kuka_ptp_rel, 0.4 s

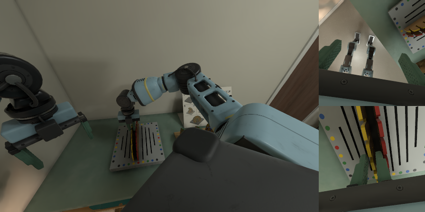R joints -60 139 56 85 104 -67 78, 537 -296 153, 0 0 -100, -64 -77 0, 16. L joints 115 6 -78 86 -81 104 -98, 431 -31 358, 0 0 -100, 0 -100 0, 110. Torso joints 484. Base. Head -49 34. Camera 115 -66 624, 54 -62 -56, -75 -66 0

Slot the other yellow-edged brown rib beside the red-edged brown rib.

R: PTP_REL {A1 8.97, A2 -6.46, A3 1.05, A4 7.01, A5 1.72, A6 -7.54, A7 0.00}
L: PTP_REL {A1 0.06, A2 -0.06, A3 0.02, A4 -0.06, A5 0.01, A6 0.03, A7 0.00}
